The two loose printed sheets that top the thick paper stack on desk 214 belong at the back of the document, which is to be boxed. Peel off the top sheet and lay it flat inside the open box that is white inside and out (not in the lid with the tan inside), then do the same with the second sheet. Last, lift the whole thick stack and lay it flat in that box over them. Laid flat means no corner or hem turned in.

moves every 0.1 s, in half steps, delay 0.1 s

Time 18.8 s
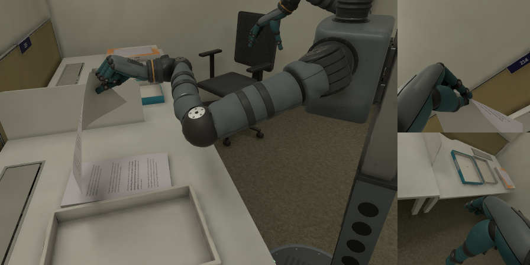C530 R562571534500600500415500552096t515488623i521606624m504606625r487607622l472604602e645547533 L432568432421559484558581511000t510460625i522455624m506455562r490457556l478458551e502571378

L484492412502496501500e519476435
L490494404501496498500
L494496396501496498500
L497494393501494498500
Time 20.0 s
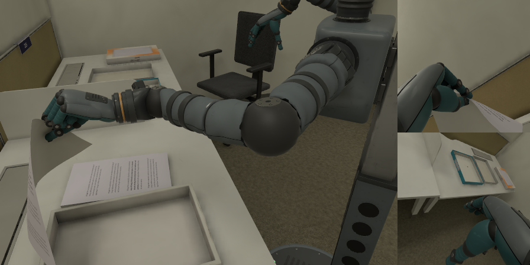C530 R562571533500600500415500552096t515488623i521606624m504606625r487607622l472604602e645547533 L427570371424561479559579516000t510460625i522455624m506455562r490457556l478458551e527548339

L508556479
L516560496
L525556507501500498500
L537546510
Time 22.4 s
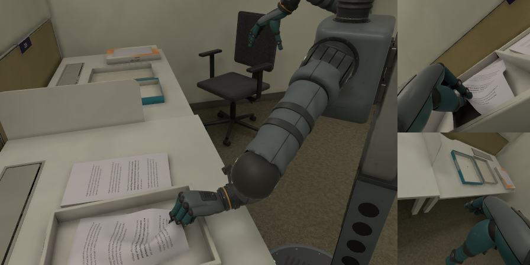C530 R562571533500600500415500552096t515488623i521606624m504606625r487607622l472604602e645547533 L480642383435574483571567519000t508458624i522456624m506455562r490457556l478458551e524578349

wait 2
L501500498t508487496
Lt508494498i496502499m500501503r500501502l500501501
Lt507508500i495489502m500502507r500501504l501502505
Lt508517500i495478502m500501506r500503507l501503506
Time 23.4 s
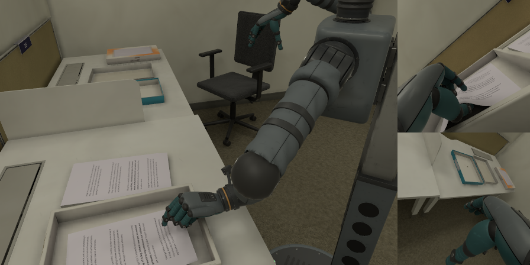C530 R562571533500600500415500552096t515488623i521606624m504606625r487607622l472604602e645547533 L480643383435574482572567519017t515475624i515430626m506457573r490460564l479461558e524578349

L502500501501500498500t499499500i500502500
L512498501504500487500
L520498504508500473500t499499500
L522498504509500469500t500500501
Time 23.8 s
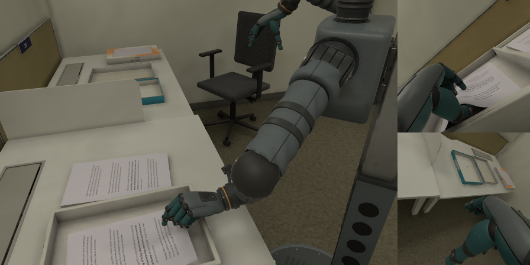C530 R562571533500600500415500552096t515488623i521606624m504606625r487607622l472604602e645547533 L482643383441579484576561521017t515476624i515430625m506456574r490460566l479461560e524574347

L517498505506500473500t500501500i500499500
L512496503505500476500
L506490502506500481500t500503500i500498500
L502470499504500485500i500499500
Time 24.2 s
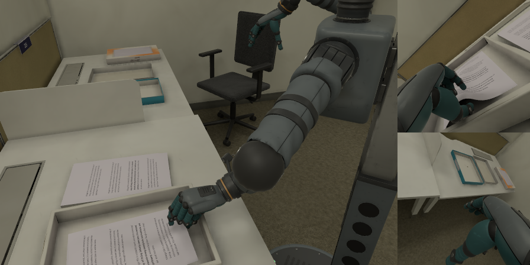C530 R562571533500600500415500552096t515488623i521606624m504606625r487607622l472604602e645547533 L486643384456589488586545523018t515476624i515429625m506456574r490460566l479461560e523569345

L501452498503500488500t500503500i500498500
L500452500503500490500i500499500
L498460501502500492500i500499500
L494476513502500492500
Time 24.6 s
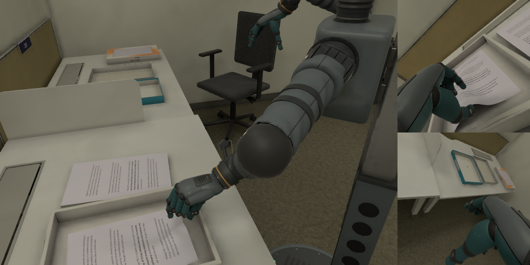C530 R562571533500600500415500552096t515488623i521606624m504606625r487607622l472604602e645547533 L486634384466594490590535525022t515479624i515427625m506456574r490460566l479461560e525558340

L490488526502502492500t500501500i500499500
L483494545502502492500
L476494562502502492500i500499500
L472494577502502494500
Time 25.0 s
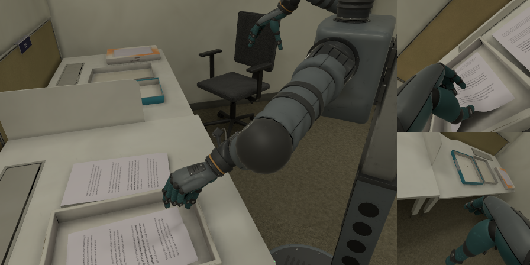C530 R562571533500600500415500552096t515488623i521606624m504606625r487607622l472604602e645547533 L484631390472596492592530524023t515480624i515427625m506456574r490460566l479461560e524560342

L469494587502504494500i500499500
L467494594502504494500e457548565
L466494598502504494500t501501500
L465496600502504492500
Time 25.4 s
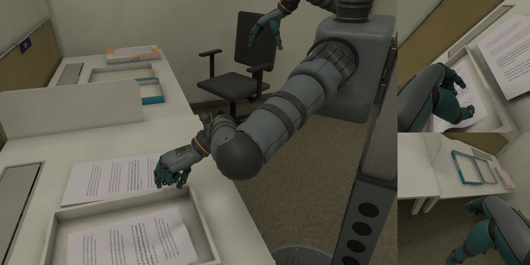C530 R562571533500600500415500552096t515488623i521606624m504606625r487607622l472604602e645547533 L477630409477597494594524523024t515480624i515426625m506456574r490460566l479461560e515571353

L466496598502504492500t500501500
L467496593504504495500
L471496585504504495500
L477496573502504492500
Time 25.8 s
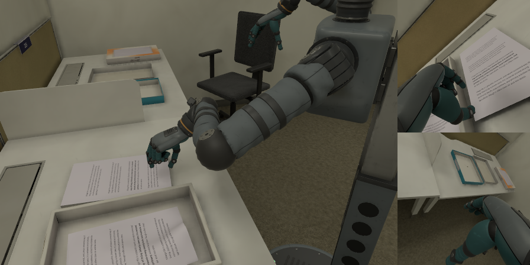C530 R562571534500600500415500553096t515488623i521606624m504606625r487607622l472604602e645547533 L469630431482598496596518520025t515481624i515426625m506456574r490460566l479461560e508579371

L480496561502502492500e484502562
L486500542503502490500e488496542
L493502525503502488500
L499514510503500488500
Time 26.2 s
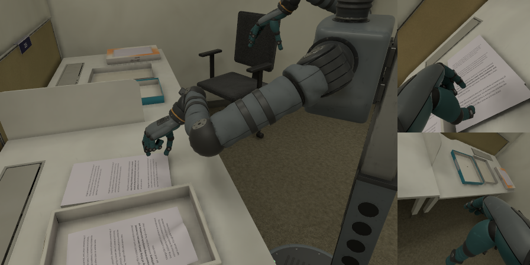C530 R562571534500600500415500553096t515488623i521606624m504606625r487607622l472604602e645547533 L464629445489599497598511518025t515481624i515426625m506456574r490460566l479461560e505580384

L501528502504500487500
L502544499504500485500
L503548497504500485500
L503532497503500490500
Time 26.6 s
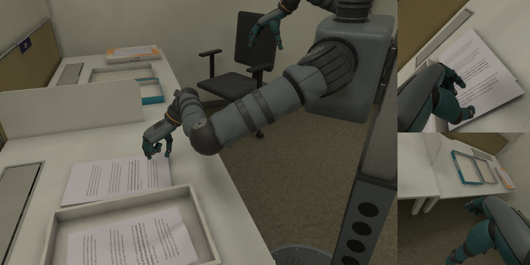C530 R562571534500600500415500552096t515488623i521606624m504606625r487607622l472604602e645547533 L464635447500600500598500518025t515481624i515426625m506456574r490460566l479461560e505581386

L503510497501500496500
hold
hold
L500474463498500506500t500503500i500497500
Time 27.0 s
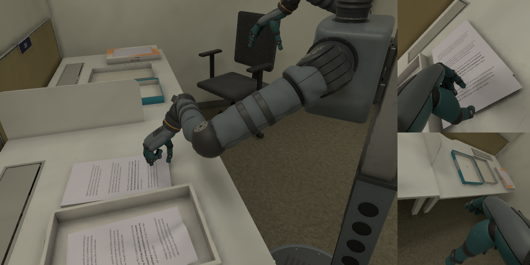C530 R562571534500600500415500552096t515488623i521606624m504606625r487607622l472604602e645547533 L465640447505600501598495518025t515481624i515426625m506456574r490460566l479461560e506583386

L498454429499500510500
L494464411t500503500i500497500
L489484407499498502500t500502500i500498500e513470425
L482496401498496501500t500502500i500498500e517466428
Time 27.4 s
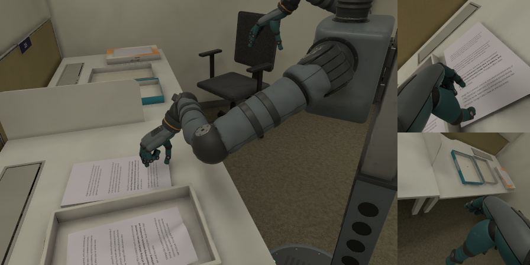C530 R562571533500600500415500552096t515488623i521606624m504606625r487607622l472604602e645547533 L464633435500600500598500518029t515484624i515423625m506456574r490460566l479461560e507579373

L477500398500494500500t500502500i500498500e522464431
L477504398500492500500e524464438
L478504402500490500500
L486504417
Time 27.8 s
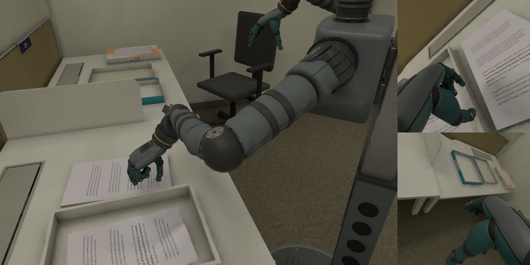C530 R562571533500600500415500552096t515488623i521606624m504606625r487607622l472604602e645547533 L459633410500600500597500524033t515486624i515420625m506456574r490460566l479461560e513569355

L493508431500496500500
L504532443
L509554453
L509558467
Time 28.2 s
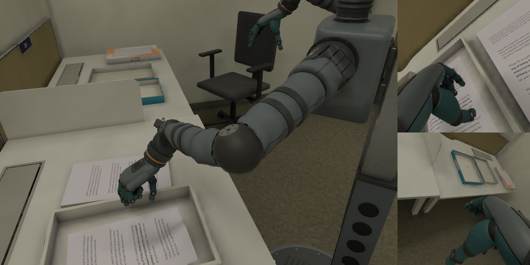C530 R562571533500600500415500552096t515488623i521606624m504606625r487607622l472604602e645547533 L458637397500600500597500526033t515486624i515420625m506456574r490460566l479461560e517565349

L507552481
L506538493
L504522499
L502510499
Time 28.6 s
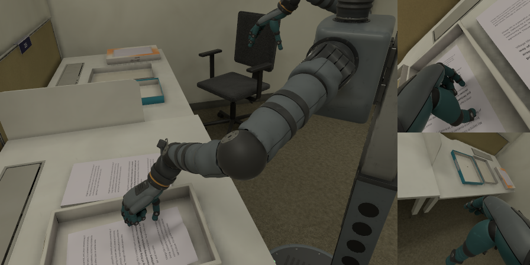C530 R562571533500600500415500553096t515488623i521606624m504606625r487607622l472604602e645547533 L459648392500600500596500526033t515486624i515420625m506456574r490460566l479461560e518568349

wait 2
Li500499500
hold
L502504501
L501502504
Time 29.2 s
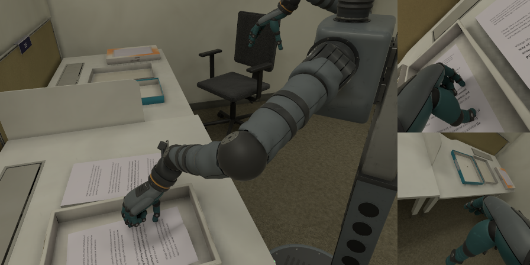C530 R562571533500600500415500552096t515488623i521606624m504606625r487607622l472604602e645547533 L459649392500600500596500526033t515486624i515421625m506456574r490460566l479461560e518569349

L500502508t501501500
L498502514500502500500i500498500
L498502520500504500500
L498502522500504500500t501501501
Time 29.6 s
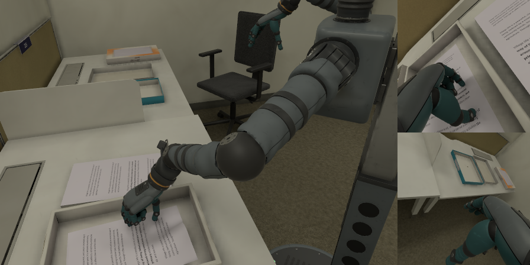C530 R562571533500600500415500552096t515488623i521606624m504606625r487607622l472604602e645547533 L458649393500600500597500526033t515486624i515420625m506456574r490460566l479461560e517569350

L499502518500504500500
L501498513
L502482509t503500500i500501500
L501468504t503500500
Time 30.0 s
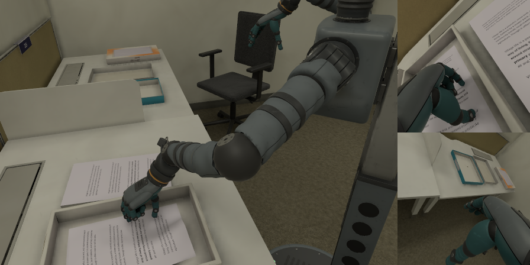C530 R562571533500600500415500552096t515488623i521606624m504606625r487607622l472604602e645547533 L458649397500600499597500523034t514487625i515419625m506456574r490460566l479461560e516571352

L500474500t500500499
hold
Lt499500500
L502498501
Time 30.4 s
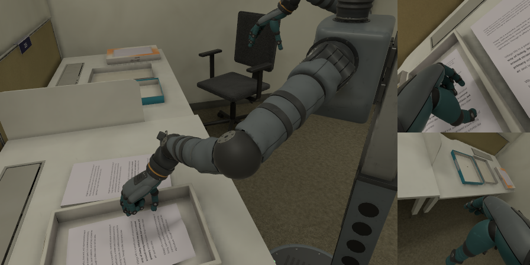C530 R562571533500600500415500553096t515488623i521606624m504606625r487607622l472604602e645547533 L458644398500600499597500524034t515487624i515420625m506456574r490460566l479461560e516569351

hold
L505494495
L526472476500498500500
L548450456500492500500
L568462438500484500500
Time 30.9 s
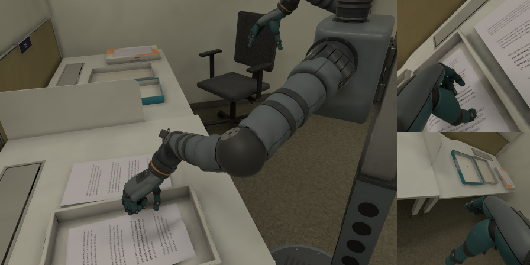C530 R562571533500600500415500552096t515488623i521606624m504606625r487607622l472604602e645547533 L463638393500600499597501526034t515487625i515420625m506456574r490460566l479461560e519563346

L574488430500478500500
L561500440501478498500
L540502462501484498500
L520506483
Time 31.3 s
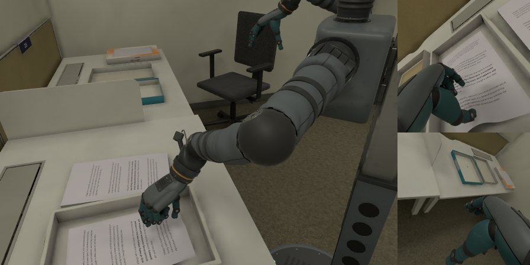C530 R562571533500600500415500552096t515488623i521606624m504606625r487607622l472604602e645547533 L475637381499600500592501539034t515487625i515420625m506456574r490460566l479461560e525554340

L506510493500496500500
L502516499500498500500
L502522499
L502526499
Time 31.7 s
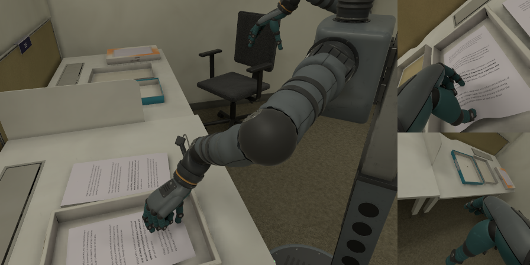C530 R562571533500600500415500552096t515488623i521606624m504606625r487607622l472604602e645547533 L476640380500600500591500541034t515487625i515420625m506456574r490460566l479461560e525555340

L502530501
L500536500
L502536501
L502522499
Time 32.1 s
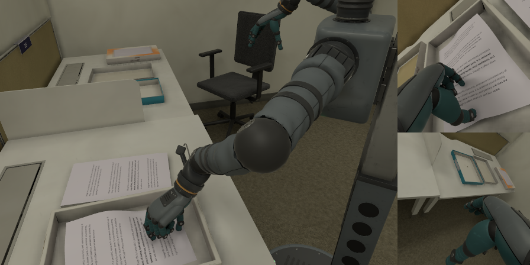C530 R562571533500600500415500552096t515488623i521606624m504606625r487607622l472604602e645547533 L476648380500600500591500541034t515487625i515420625m506456574r490460566l479461560e523560342

hold
Lt500499500
hold
hold
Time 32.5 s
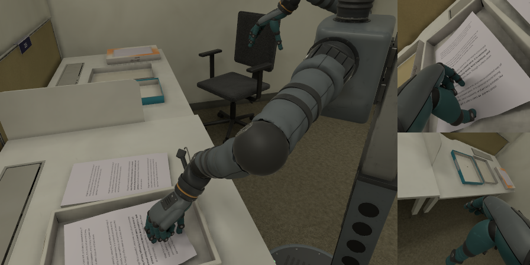C530 R562571533500600500415500552096t515488623i521606624m504606625r487607622l472604602e645547533 L476649380500600500591500541034t515487625i515420625m506456574r490460566l479461560e523560342

hold
hold
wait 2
Li500500501
hold
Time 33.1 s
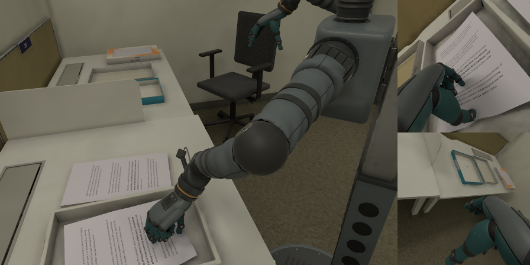C530 R562571533500600500415500552096t515488623i521606624m504606625r487607622l472604602e645547533 L476649380500600500591500541034t515487625i515420625m506456574r490460566l479461560e523560342

Lt500499499
hold
Lt500501500
Lt500501501
Li500500499
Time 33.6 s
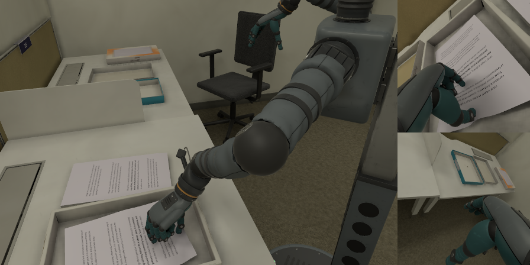C530 R562571533500600500415500552096t515488623i521606624m504606625r487607622l472604602e645547533 L476648380499600500591501541033t515486624i515420626m506456574r490460566l479461560e523560342

hold
Li500499499
hold
hold
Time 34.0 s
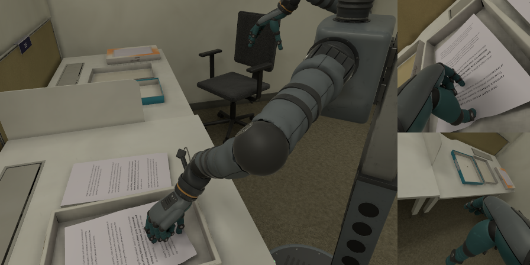C530 R562571533500600500415500552096t515488623i521606624m504606625r487607622l472604602e645547533 L476649380500600500591500541033t515486625i515420625m506456574r490460566l479461560e523560342

Lt500500499
hold
Li500500501
L502500501
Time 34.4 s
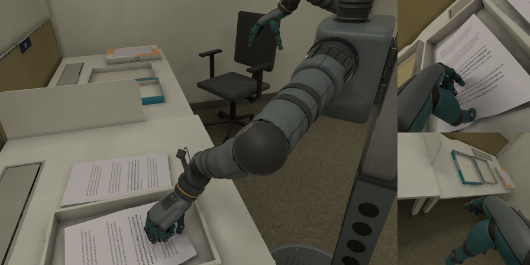C530 R562571533500600500415500552096t515488623i521606624m504606625r487607622l472604602e645547533 L476649380500600500591500541034t515486624i515420625m506456574r490460566l479461560e523560342

hold
Lt500500501
hold
L502488501
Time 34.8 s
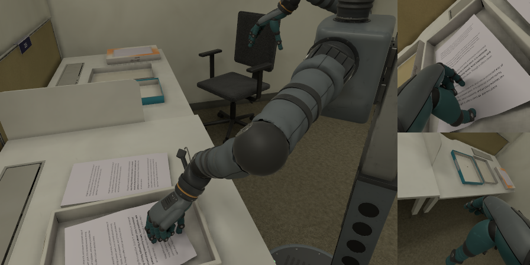C530 R562571533500600500415500552096t515488623i521606624m504606625r487607622l472604602e645547533 L476649380500600500591501541033t515486624i515420626m506456574r490460566l479461560e523560342

L502466501
L496446513500506500500i500501500
L489434538500518500500
L484440564500524500500t500498500i500503500
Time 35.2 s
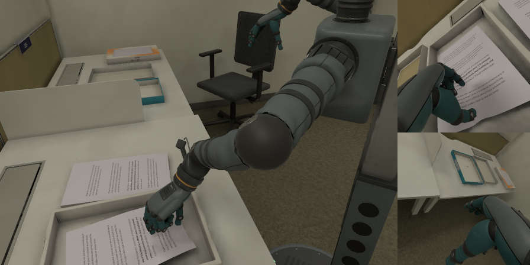C530 R562571533500600500415500552096t515488623i521606624m504606625r487607622l472604602e645547533 L475640382500600500593500538033t515486625i515420626m506456574r490460566l479461560e524557341

L483460580500522500500t501492499i501508499m500500499r500499498l500499499
L486480592500516500500t500498499i500503499m500501500r500499500
L491490597500512500500i500499500l501500500e458554551
L496494601500508500500t499501500i499498500m500500501r500500501
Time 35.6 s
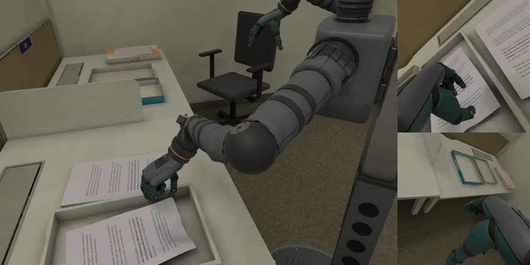C530 R562571533500600500415500552096t515488623i521606624m504606625r487607622l472604602e645547533 L472632404500600500597500523027t515483624i515424625m506457574r490459566l479461559e518565348

L497494603500506500500
L500496602500506500500t500498500i500503500
L499498599t501489499i502511499m500500498r500500498l500500498
L498504593501502504500t501496500i501504500m500500499r500501500l499500500
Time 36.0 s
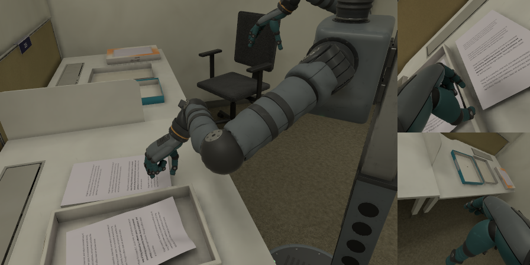C530 R562571533500600500415500552096t515488623i521606624m504606625r487607622l472604602e645547533 L471632424500600499598500519026t515482624i515426625m506457574r490459566l479461560e511574361

L497512584500500508500t500502500i500497500m500500501l500500501
L497526576499500512500t499505501m500500501r500500501l500500501
L498542572498500520500e498534579
L501540554498500520500
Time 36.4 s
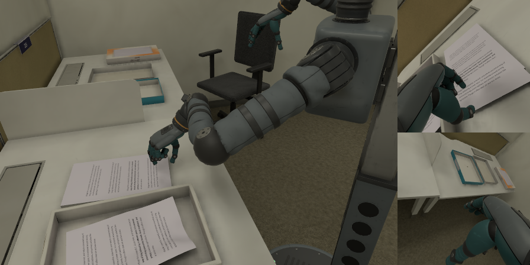C530 R562571534500600500415500552096t515488623i521606624m504606625r487607622l472604602e645547533 L469637445491600498598509519025t515481624i515425625m506457574r490460566l479461560e507584383

L502520523
hold
hold
hold
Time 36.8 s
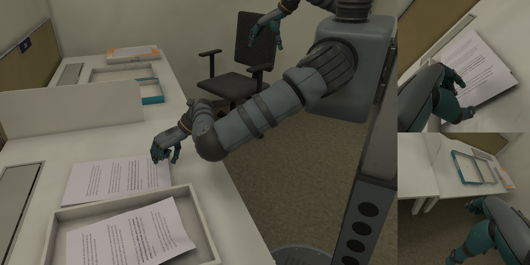C530 R562571534500600500415500552096t515488623i521606624m504606625r487607622l472604602e645548533 L469640448486599497597514519026t515481625i515425625m506457574r490460566l479461560e508586387

L501500498
hold
L499500498
hold
hold
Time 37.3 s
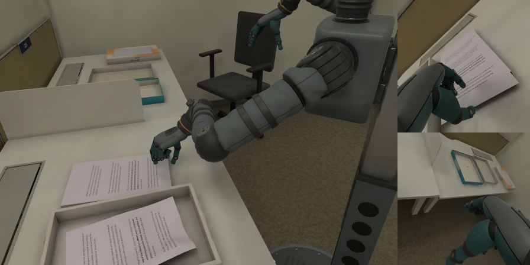C530 R562571534500600500415500552096t515488623i521606624m504606625r487607622l472604602e645547533 L469640448486599497597514518026t515481625i515425625m506457574r490460566l479461560e508586387

hold
L513500498498502516500t500497499
L526502497493502531500t500492499i500504500m500500499r500500499l500500499
L528504498494502536500t500497500i499501500m499500500r499500500l501500500
L523504498494502534500i500501500
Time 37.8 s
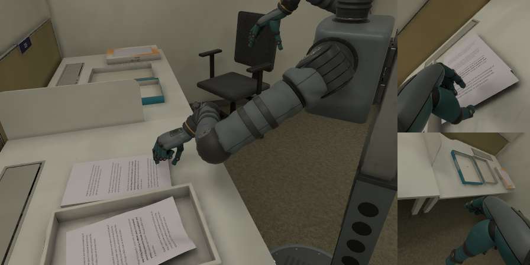C530 R562571534500600500415500552096t515488623i521606624m504606625r487607622l472604602e645548533 L471640447475597495595526517022t515478624i515426625m506457574r490460566l479461559e509588387

L518506497495500532500t500496499i500505499m500500499r500500499l500500499
L513508498496500530500t500499500i500504500m501500500r501500500l499500500
L511510499496502528500t500497500l500500499
L511508499496502528500t500501501i500499501m500500501r500500501l501500501
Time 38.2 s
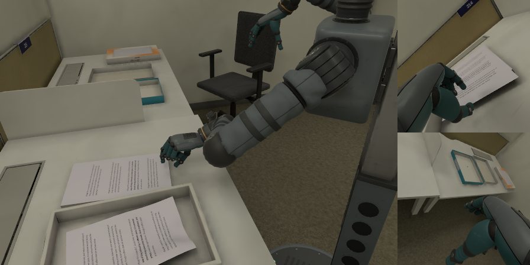C530 R562571534500600500415500552096t515488623i521606624m504606625r487607622l472604602e645547533 L474641447452587492586549515016t515475624i515430625m506457573r490460565l478461559e512593391

L509508498495500526500t500499500i500501500
L507510498495500524500t501494499i501506499m500500499r500500498l500500499
L505512497498500522500t500501500i500501500m500499500r499500500l499500500e510510522
L501512496498500520500m500500501l500500501
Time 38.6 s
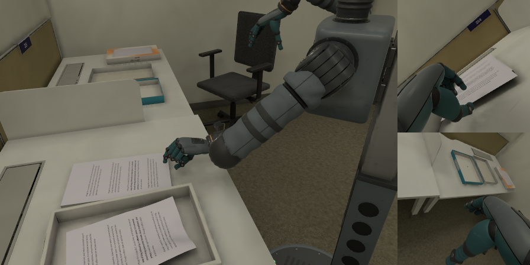C530 R562571534500600500415500552096t515488623i521606624m504606625r487607622l472604602e645547533 L475643447434574489573567512012t515472624i516433625m507457573r490460565l479461559e516597396

L492514498497500518500r500500501l500500501
L485518496498500516500t500501500
L475512493499500510500
L469502491
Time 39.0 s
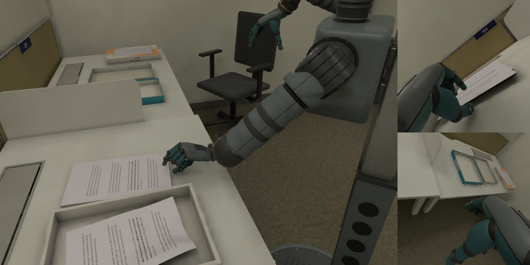C530 R562571534500600500415500552096t515488623i521606624m504606625r487607622l472604602e645547533 L473646447425565488564576510017t515475624i515431625m507457575r490460566l478461560e518599399

L473496492
L481492495t500502501
L490482497
L497478497t500498500i499502500
